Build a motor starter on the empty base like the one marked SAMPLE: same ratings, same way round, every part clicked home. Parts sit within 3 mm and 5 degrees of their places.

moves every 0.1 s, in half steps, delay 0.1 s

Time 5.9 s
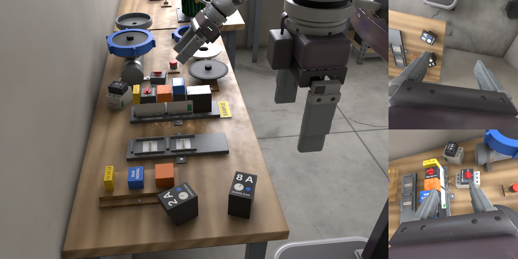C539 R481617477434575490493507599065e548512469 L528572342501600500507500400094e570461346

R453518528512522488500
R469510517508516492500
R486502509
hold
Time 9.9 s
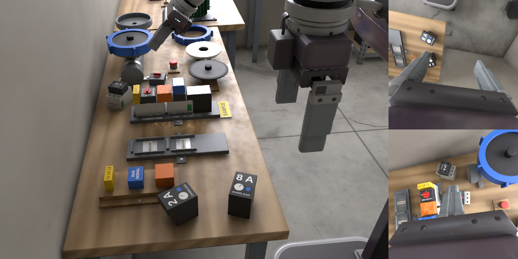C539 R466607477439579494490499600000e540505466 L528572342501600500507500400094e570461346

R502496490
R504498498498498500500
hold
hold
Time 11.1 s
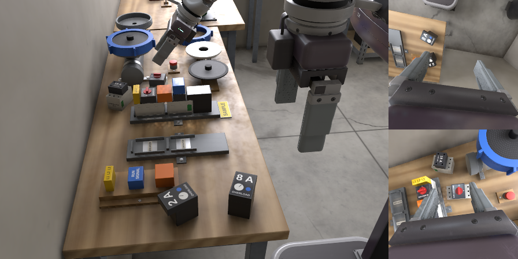C539 R471618478442581503506501600065e542513464 L528572342501600500507500400094e570460346

R514520505502512498500
R508510502
R504502500500502500500
hold
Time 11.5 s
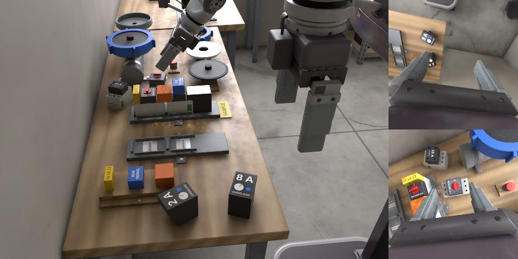C539 R473621479443582506511500599065e543516462 L528572342501600500507500400094e570460346

hold
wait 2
R488510500
R474524501500498500500
R470542501
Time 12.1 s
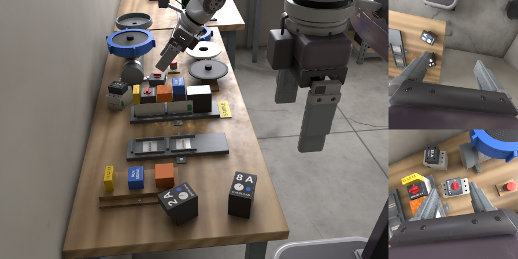C539 R471623479443582506511500599065e540519463 L529572342501600500507500400094e570460346

R472552503500498500500
R486548501
R498534500
R502516500
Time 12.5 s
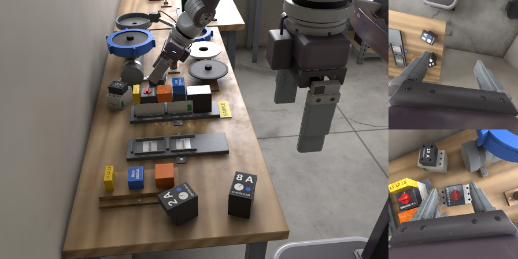C539 R466633479443582505509500600065e537529464 L528572342501600500507500400094e570460346

hold
hold
hold
R502498500500500500460
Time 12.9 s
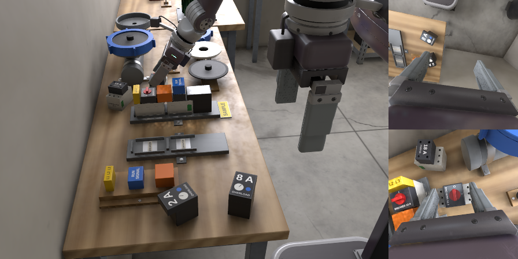C539 R467635479443582505510500600065e537530464 L528572342501600500507500400094e570460346

R502498500500500500460
R502498498500500500460
R502496498500500500461
R502494498
R502480500
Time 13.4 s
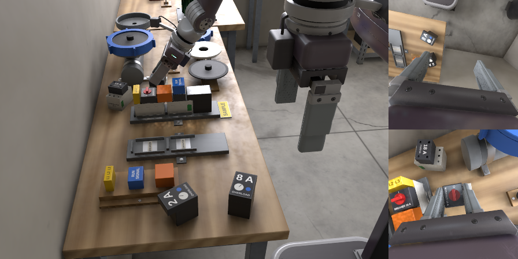C539 R467635479443582505510500600039e537529464 L528572342501600500507500400094e570460346

R502458500
R502430498
R502408494500498502500
R503396486500490502500
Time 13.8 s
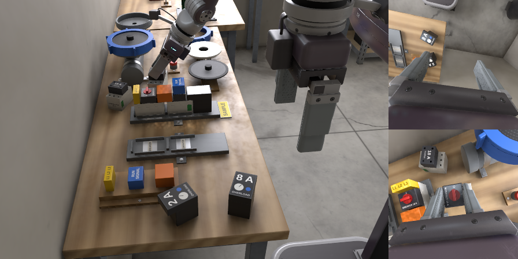C539 R466625480443582505510500600039e538518464 L528572342501600500507500400094e570460346

R503402476500482500500
R501424464500474500500
R498448456500468500500
R500474452500462500500
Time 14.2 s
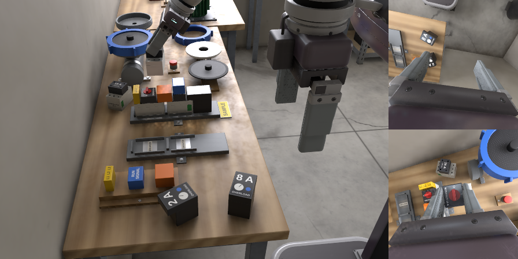C539 R467607474443582497496500600039e537502463 L528572342501600500507500400094e570461346

R502488450500460500500
R502496448500460500500
R504496448500462500500
R504496448500462500500
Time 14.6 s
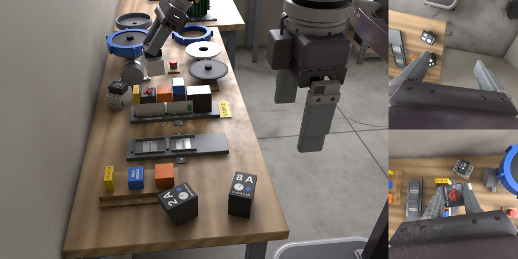C539 R466605464446582482468500595039e534500463 L528572342501600500507500400094e570460346

R504496448500462500500
R504496448500460500500
R504496450500462502500
R504496452500462502500
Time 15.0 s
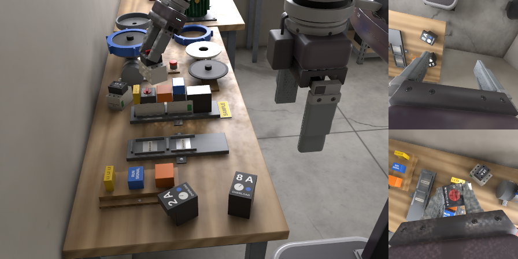C539 R466605454453582468443500582039e531500462 L528572342501600500507500400094e570460346

R506496452500462500500
R506494454500462500500
R506496452500462500500
R506496452500462500500
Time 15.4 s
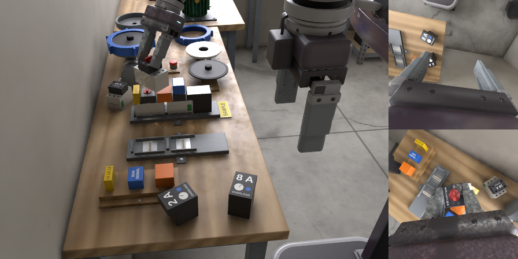C539 R466605444464582456423500564039e528502460 L528572342501600500507500400094e570460346

R504494454500462502500
R506496454500462502500
R506496454500462500500
R506496454500462500500
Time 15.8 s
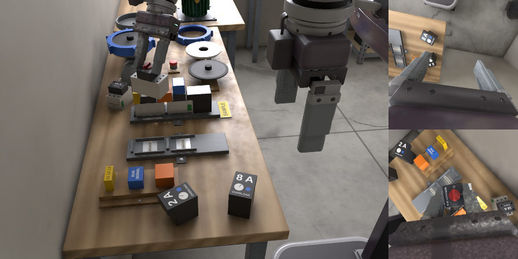C539 R467605434477582448408500540039e525505456 L528572342501600500507500400094e570460346

R508496456500462500500
R508498456500464502500
R506504458500464502500
R506522460498466500500
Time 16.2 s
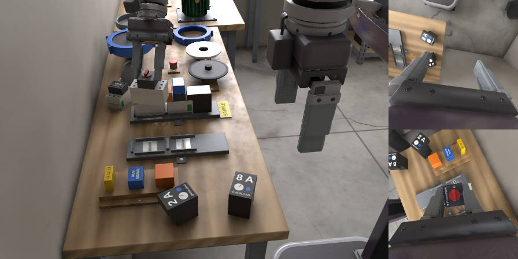C539 R468605425492582444401500513039e522510451 L528572342501600500507500400094e570460346

R505542466498470500500
R505562476500480500500
R503570486500488502500
R502558494
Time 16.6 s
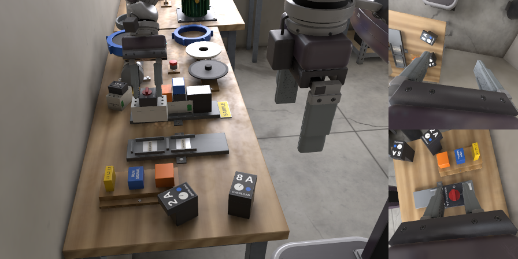C539 R468615418504582443400501494039e518525449 L528572341501600500507500400094e571460346

R504542500
R502518502
R502504500
hold
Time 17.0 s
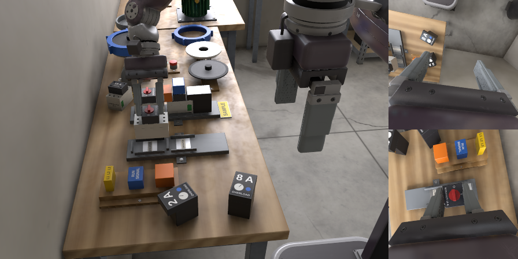C539 R468623418504582443400500493039e518530449 L528572342501600500507500400094e571460346

hold
R496504488
R493514478
R493522480
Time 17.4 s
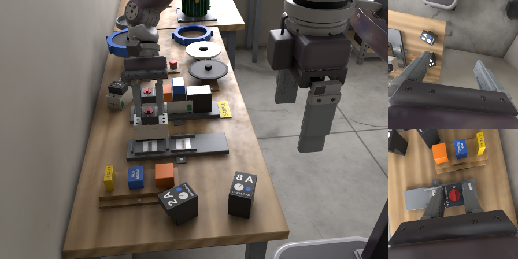C539 R467625416504582443400500493039e518533447 L528572342501600500507500400094e571460346

R496524490
R500522498500500500500
R504518500
R504508500
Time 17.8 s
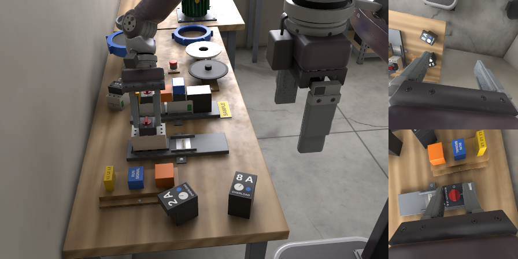C539 R466630414504582443400500493039e518539446 L528572341501600500507500400094e571460346

R504502500
hold
hold
R504506500
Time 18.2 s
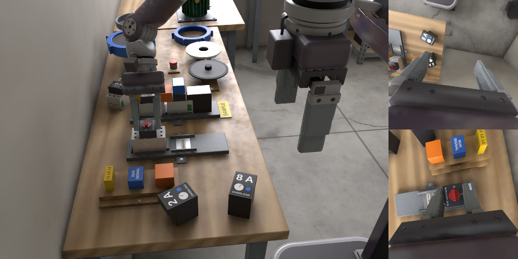C539 R466631414504582443400500493039e518540446 L528572342501600500507500400094e571460346

R504518500
R504524500
R506528500
R504530500
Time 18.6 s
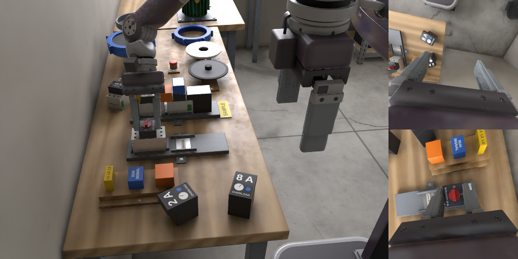C539 R466631414504581442400499493039e518544447 L529572341500600500507500400094e570461346

R506526500
R506516500
R508506500
R506498500
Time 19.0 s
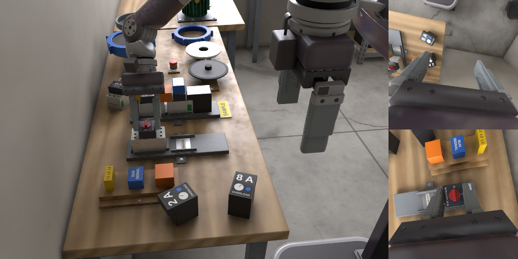C539 R466632414504581442400500493039e518542447 L529572341501600500507500400094e570461346

R506492500
R506490500
hold
hold
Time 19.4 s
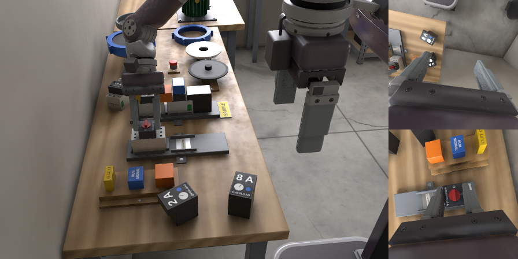C539 R466632414504581442400500493039e518541447 L528572342501600500507500400094e571460346

hold
R506492500502500498519
hold
hold
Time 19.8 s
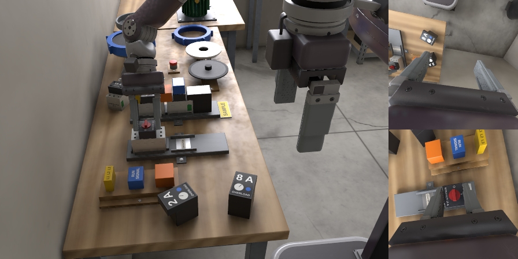C539 R466631415504581442400500493058e518540446 L528572342501600500507500400094e571460346

hold
R502496500
R502480500500502500500
R500462502500504500500
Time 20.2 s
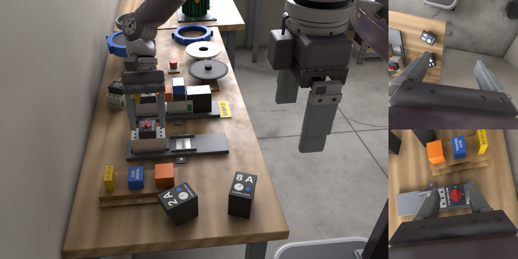C539 R466630414504582443400501493058e518538446 L528572341501600500507500400094e570460346

R498448510500512500500
R493444518502522500500
R489456526502532500500
R485476531500536498500
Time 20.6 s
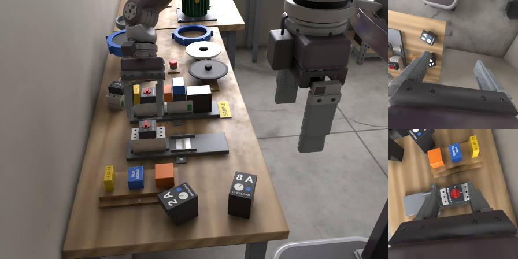C539 R465620417497582443400500505058e519525448 L528572341501600500507500400094e570460346

R483492533500538498500
R483498535500540498500
R485500535500540500500
R485500533502538500500
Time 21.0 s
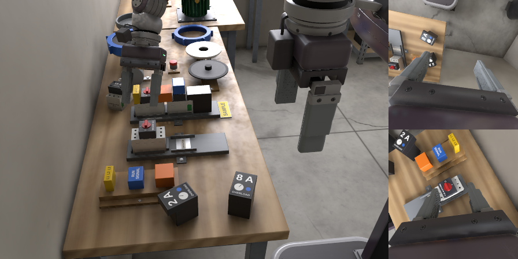C539 R461619424482582446406501533058e520521452 L528572342501600500507500400094e570460346

R485500533502538500500
R485500535500540498500
R485498535500540498500
R485500535502540500500
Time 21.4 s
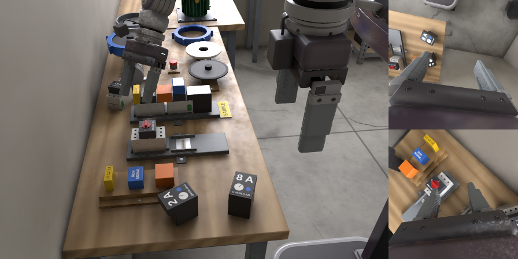C539 R458619432469583453419502558058e521519453 L528572342501600500507500400094e570460346

R484498537502540500500
R487500535500538500500
R485498535502538500500
R484500537502540498500
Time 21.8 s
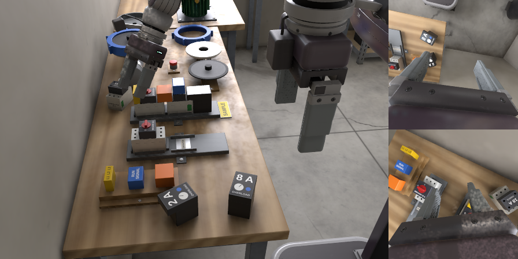C539 R454619439457583464438502579058e523517454 L528572342501600500507500400094e570460346

R486500537502540498500
R486500537500540500500
R486500537500540500500
R486500537502540500500
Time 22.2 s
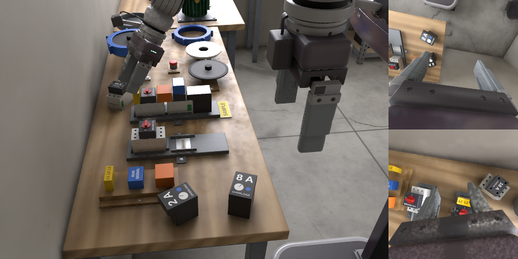C539 R451620447450584479463502593058e523517454 L528572342501600500507500400094e570460346

R488500538502538498500
R488498538502538498500
R488500538500540500500
R488500538500540500500
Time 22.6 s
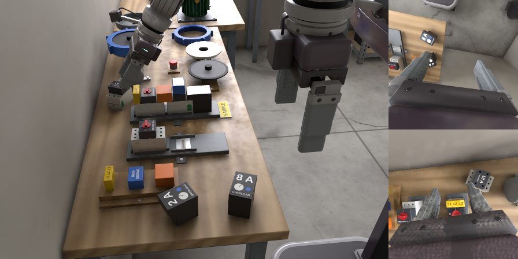C539 R448620456447584494491501600058e523517453 L528572342501600500507500400094e570460346

R490500538502540498500
R490498538502540498500
R491498536502538500500
R493500532502534500500
